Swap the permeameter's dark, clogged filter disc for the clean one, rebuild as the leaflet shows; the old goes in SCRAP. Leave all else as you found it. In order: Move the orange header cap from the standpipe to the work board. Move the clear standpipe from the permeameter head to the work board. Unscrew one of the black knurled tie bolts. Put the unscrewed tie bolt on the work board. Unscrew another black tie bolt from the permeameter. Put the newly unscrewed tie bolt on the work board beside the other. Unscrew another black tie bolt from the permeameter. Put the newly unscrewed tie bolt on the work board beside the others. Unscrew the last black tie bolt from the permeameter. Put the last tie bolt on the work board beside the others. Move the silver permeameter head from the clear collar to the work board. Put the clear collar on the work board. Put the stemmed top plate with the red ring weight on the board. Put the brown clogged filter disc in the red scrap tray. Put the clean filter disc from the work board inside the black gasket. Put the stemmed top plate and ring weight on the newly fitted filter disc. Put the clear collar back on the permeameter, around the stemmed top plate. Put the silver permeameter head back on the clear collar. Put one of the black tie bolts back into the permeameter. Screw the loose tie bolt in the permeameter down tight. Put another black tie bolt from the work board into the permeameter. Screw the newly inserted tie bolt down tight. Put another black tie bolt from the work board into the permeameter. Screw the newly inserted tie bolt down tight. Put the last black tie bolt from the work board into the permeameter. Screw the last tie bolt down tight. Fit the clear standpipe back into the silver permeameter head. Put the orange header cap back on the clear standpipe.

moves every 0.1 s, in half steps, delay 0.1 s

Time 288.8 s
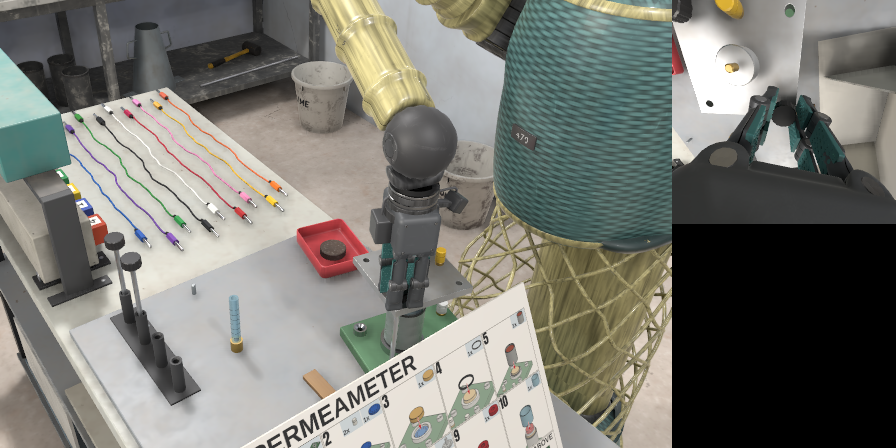C536 R527658428501600500509500400026e491554533

R500498498498612502500e549444488
R500498498498612502500e555442487
R500498498498612502500e560442484
R500498500500582502500
R500498500500536502500
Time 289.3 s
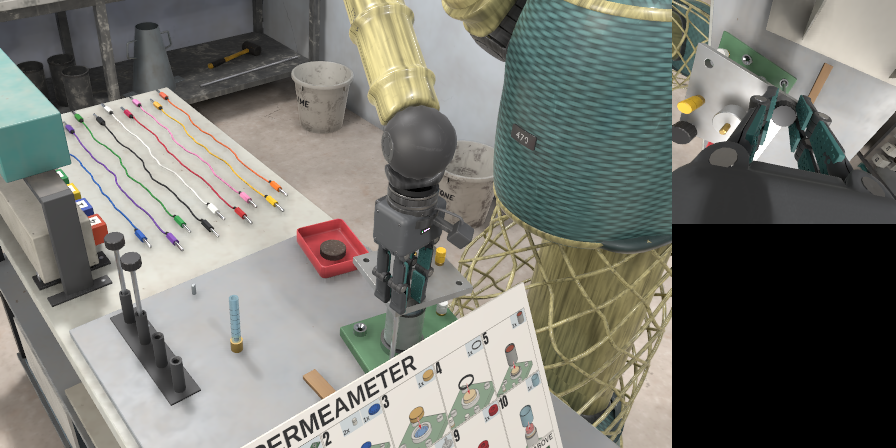C536 R527658428501600500418501443026e504540529

hold
hold
R500498500500450502511e472524509
R500498500500400502500e447548515
R500498500500384502500e445554515
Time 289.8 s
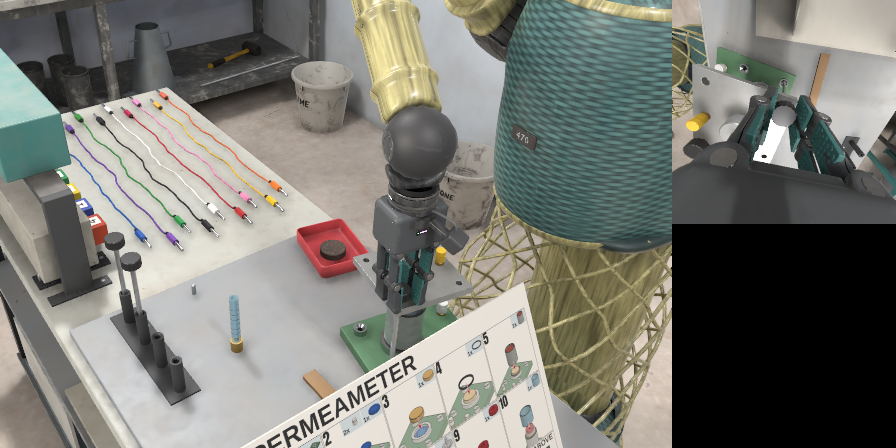C536 R527658428500600500417500444027e505539529

R500500500500386502500e449554513
R502500498502390500500e456554511
R502500500502394500500e460552507
R500502500502394500500
R500500500502394500500e468548507
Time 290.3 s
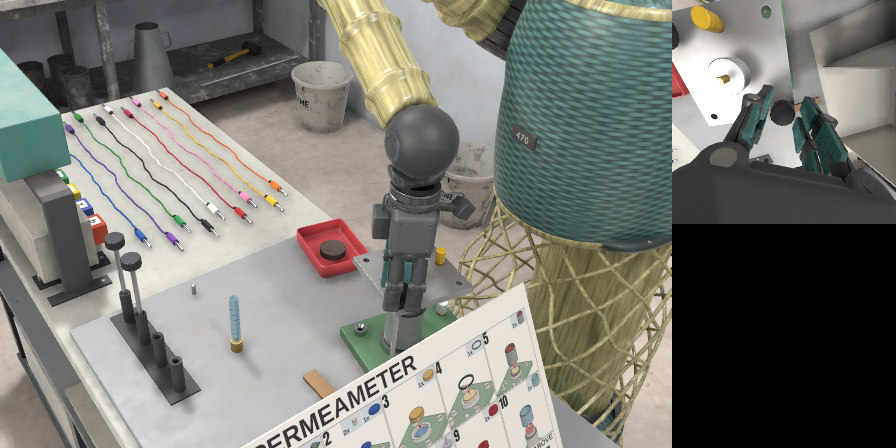C536 R527658428500600500508500400037e491554533

R502500498502394500500
R500502500500392500500e473546505
R500500500500394500500e473546505
R502500500502396500500e477544502
R502500500502398500500
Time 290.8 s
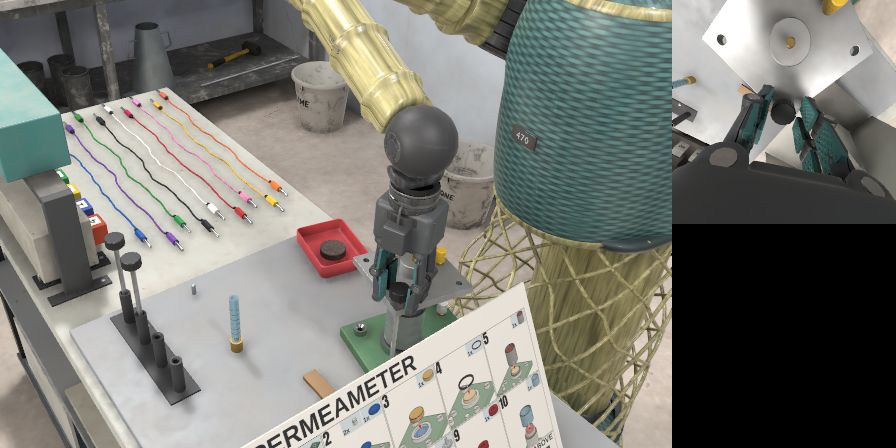C536 R527658428500600499589500455037e484566535

R500502500502398500500e484536501
R502500500502398500500e482542501
R500500500500398500500
R500500500500398500500e487532502
R502500500502398500500e488534500
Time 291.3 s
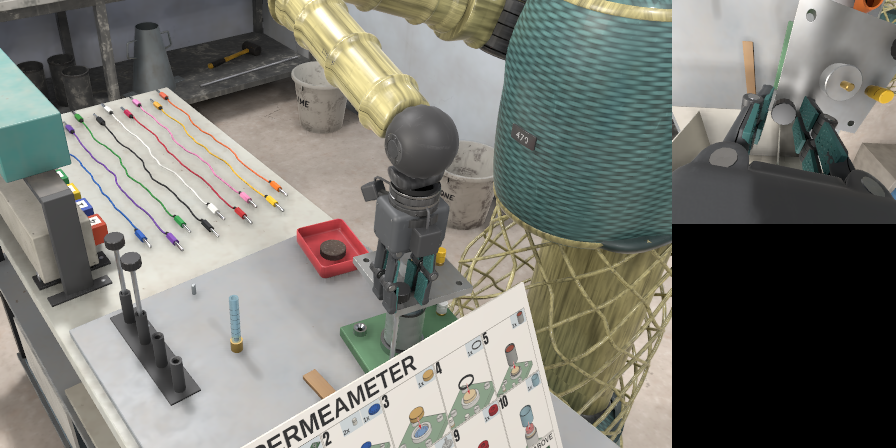C536 R527658428500600500587500549037e479576535

R500502500502398500500e490532498
R500500498500398500500e489528502
R500500500500398500500e492528499
R502500500502398500500e492526501
R502500500502398502500e494526497
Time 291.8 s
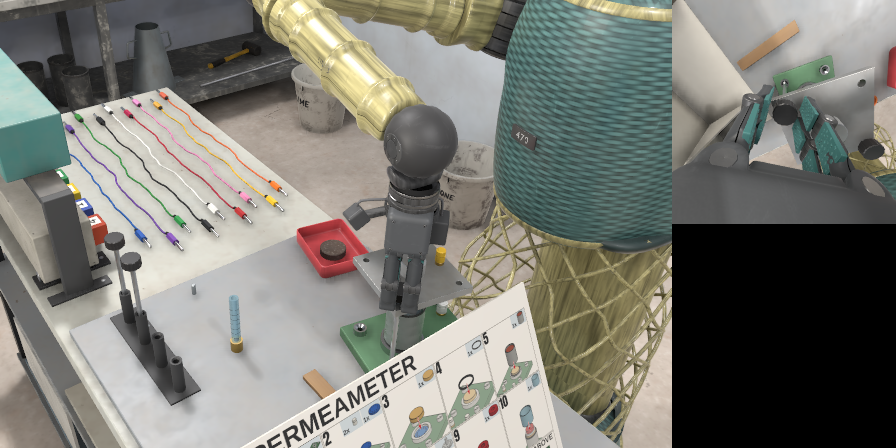C536 R527658428500600500509500600037e476585536

R500500498500398502500
R500500500500398500500e494524499
R500500500502398500500e494526497
R500502500502398500500e494526499
R502500500502398500500e496520499
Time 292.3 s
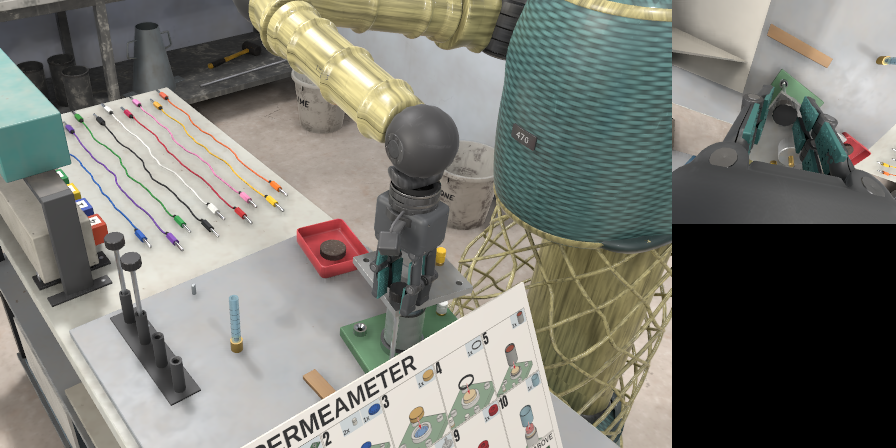C536 R527658428500600500422500563037e474591535

R500500500502408500484e496518501
R500500500500476500500
R500500500498556500500e502490500
R502500500498594500500e504484499
R502500498500602500500e504480501
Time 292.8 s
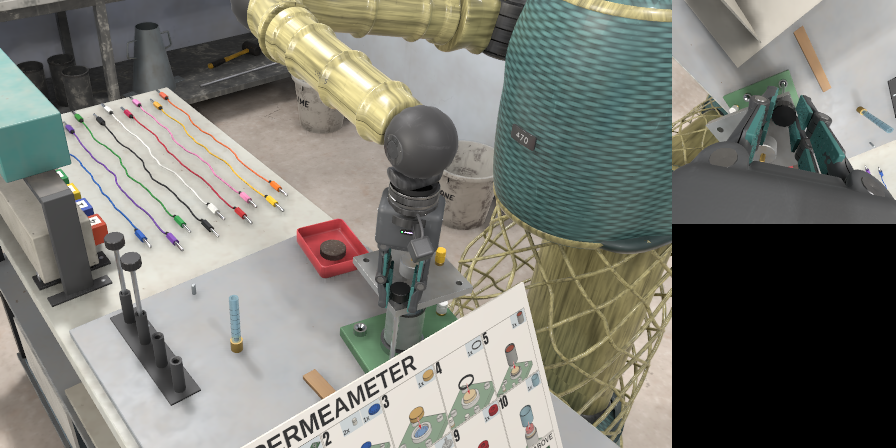C536 R527658428500600500405500531026e474593535

R502500498500604500494e507478497
R504500499498604500500e506476501
R504500499498604500500e506476501
R504500499498604500500e506474501
R504500499498604500500e506474503
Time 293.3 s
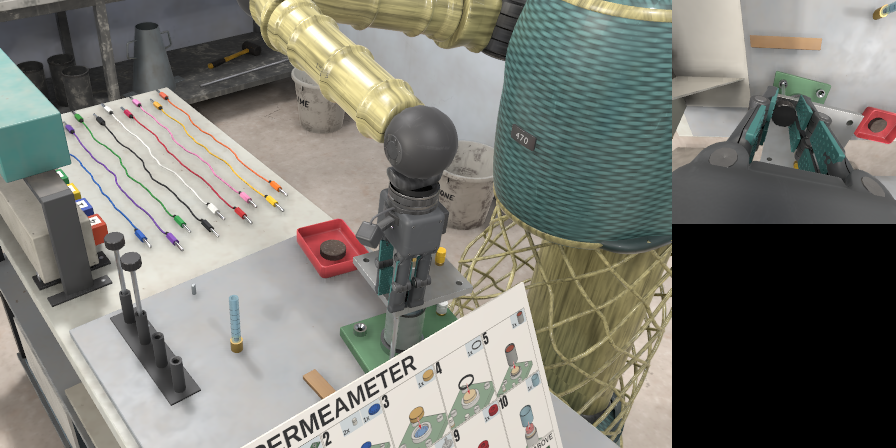C536 R527658428499600500471500596026e475587535

R504500499498604500500e508472501
R505500497498604500500e508472501
R505500497498604500500e510470500
R503500496498604500500e510470500
R503498496498604502500e512466500
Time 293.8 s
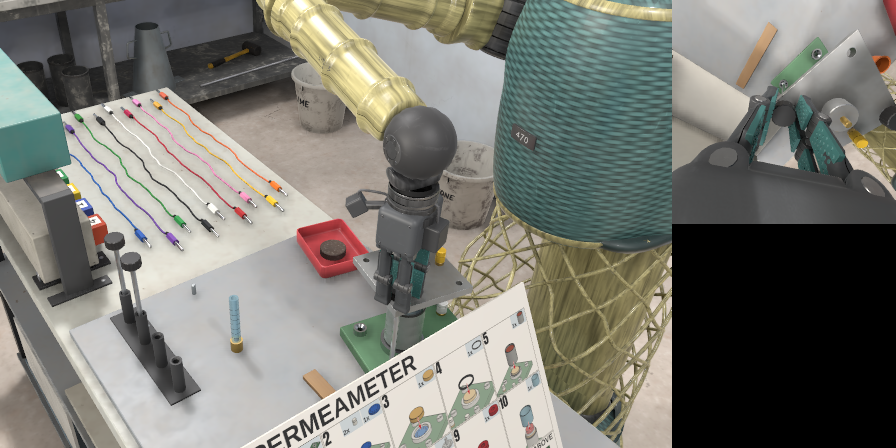C536 R527658428500600501563499577026e478580535

R503498496498604502500e514464498
R503498496496604501500e514466498
R503498496496604501500
R503498496498602502500e519460497
R501498496498604502500
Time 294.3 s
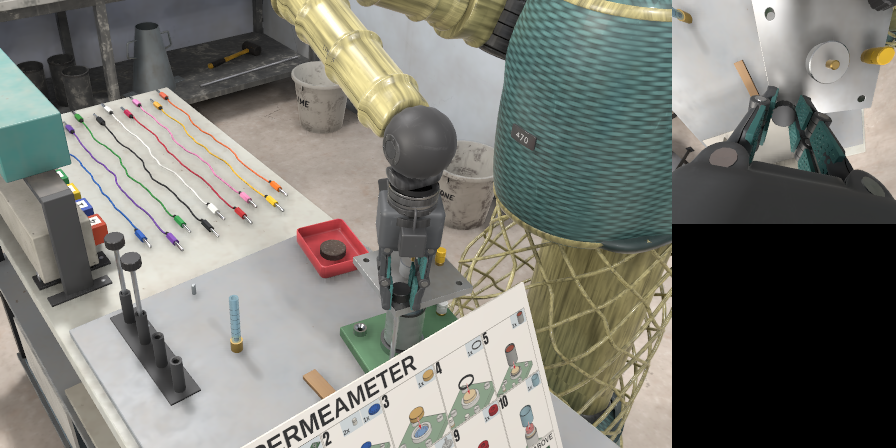C536 R527658428500600500600500491026e481571535

R501498496498606502500e523456496
R501498496498608502500e523458494
R501498496498608502500e527454495
R501498496498608502500e532450493
R500498498498610502500e536448494
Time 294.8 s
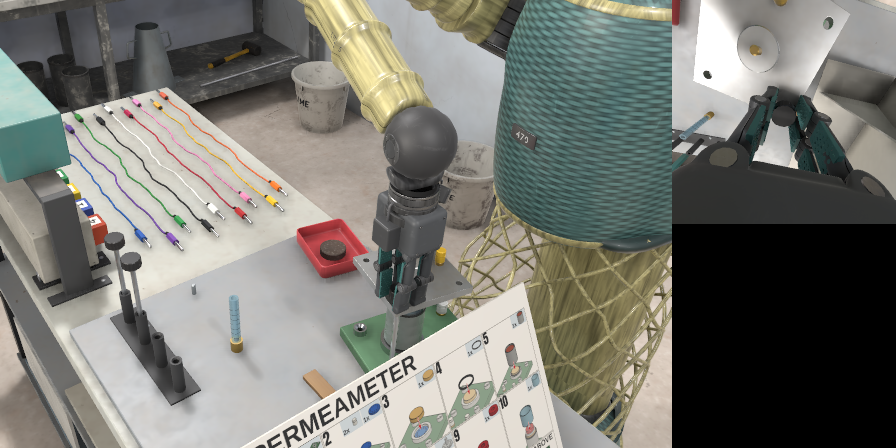C536 R527658428500600500547500411026e487560534

R500498498498610502500e538448492
R500498498498610502500
R500498498498610502500e546444490
R500498498498612502500
R500498500498610502500e555444487
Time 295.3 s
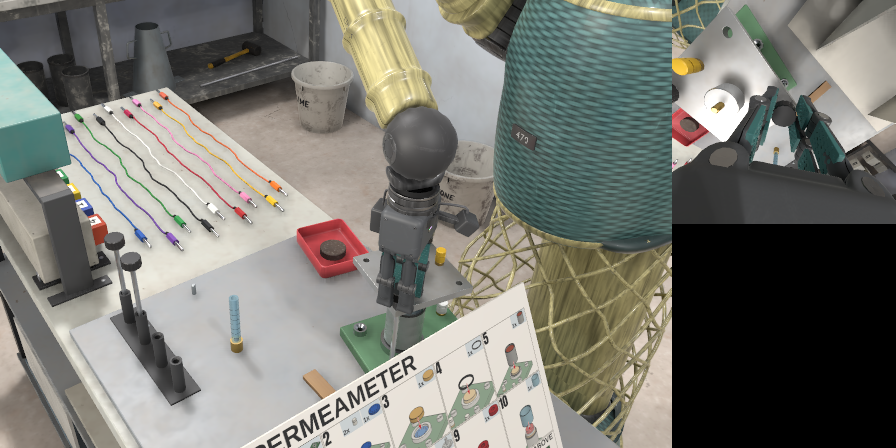C536 R527658428500600500447501415026e497547531

R500498500500578502500
R500498500500532502500
hold
R500498500500500502500
R500498500500498502510
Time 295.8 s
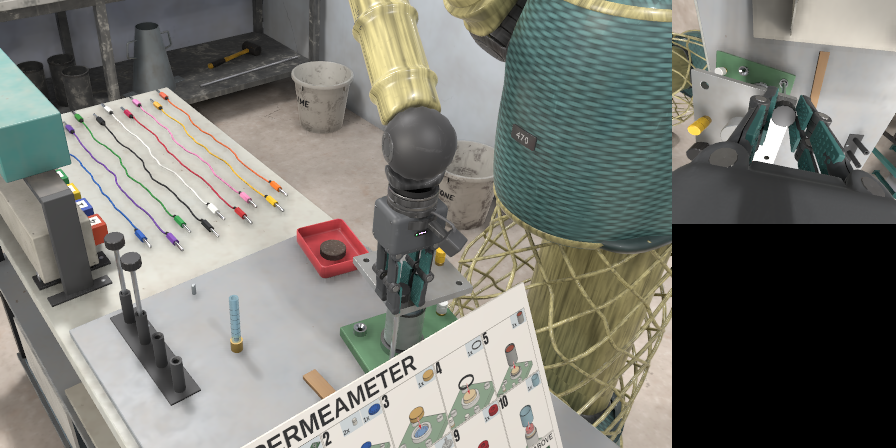C536 R527659428501600500410501457026e506539529

R500498500500466502500e483514505
R502498500500420502500e459536513
R500502500500396500500e449552513
R498500500502390500500e451554514
R500500500502390500500e456554511
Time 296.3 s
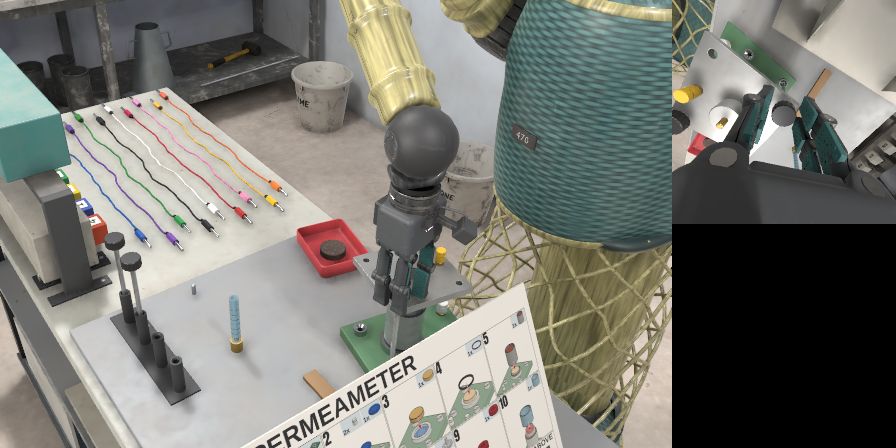C536 R527658428500600500441500419036e498545531

R502500500500392500500e460550509
R502500500500392500500e464548508
R500500500502392500500e468548507
R500502500502394500500e471548503
R500502498502394500500e473544503
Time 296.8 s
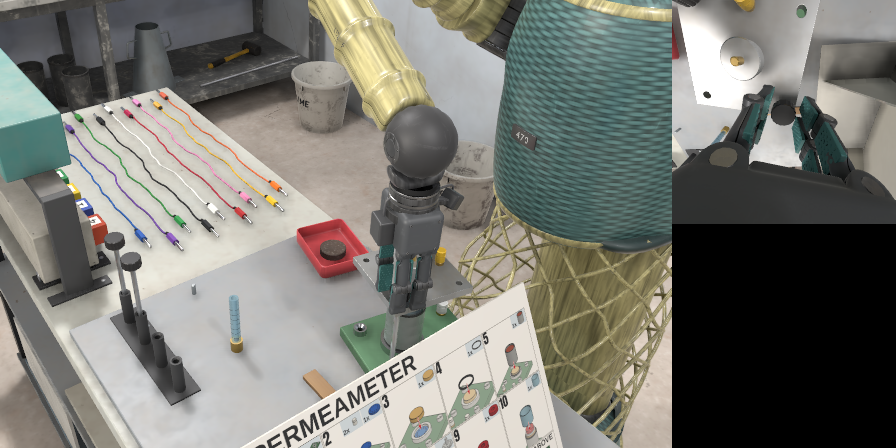C536 R527658428500600500540500408036e488559534

R500500500500394500500e477542504
R502500500500396500500e479540504
R502500500502396500500e482538501
R500500500502398502500e484536501
R500500498500398500500
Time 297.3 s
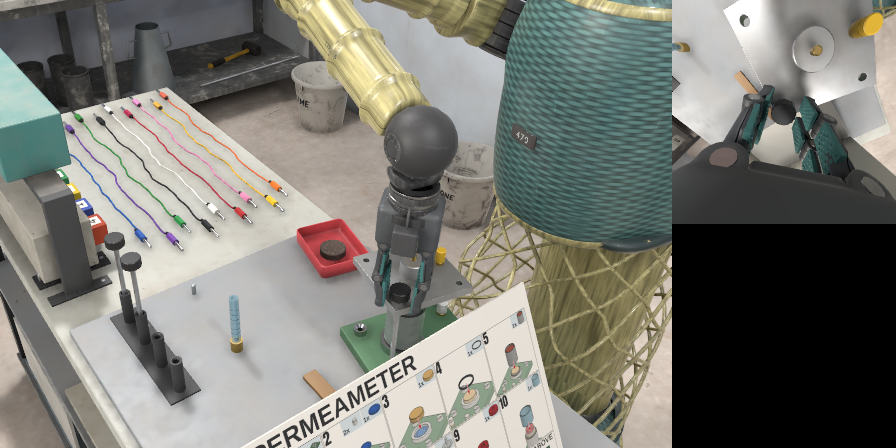C536 R527658428500600500599500485036e481571535

R500500500502398500500e486536502
R502500500502398500500
R502502500500398500500e487534502
R500500500500398500500e490530500
R500500500502398500500e490530500
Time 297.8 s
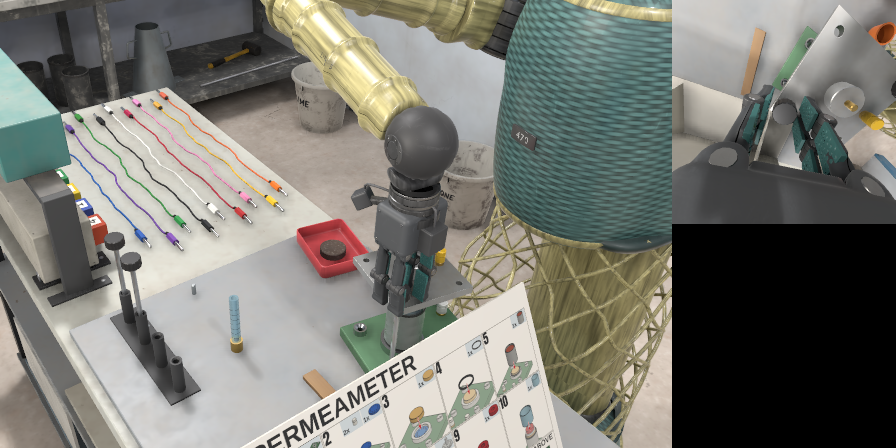C536 R527658428500600500568500573036e478580536

R500500500502398500500e492528499
R502502498502398500500e492528499
R500500500500398500500e494526497
R500500500500398500500e494524501
R502500500500398500500e494526499
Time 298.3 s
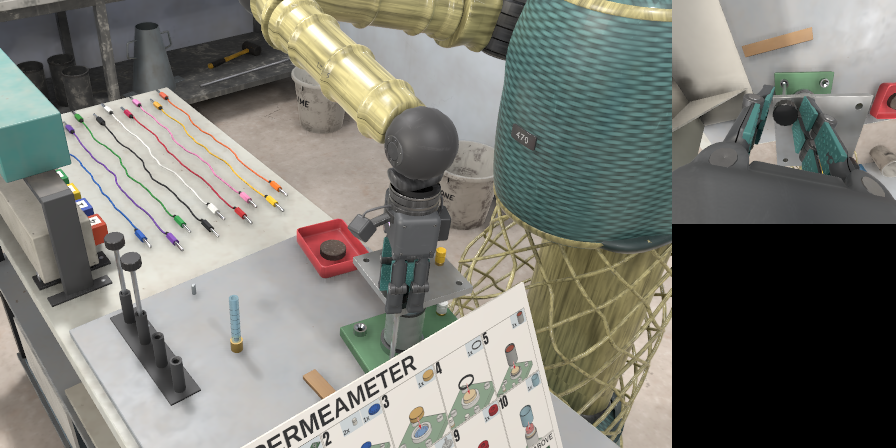C536 R527658428500600500478500597036e475588535

R500500500502398502500e494522501
R500500500502398500500e496520497
R502500500502398500500e496520499
R500500500500398500500e496520499
R500500500500444500485
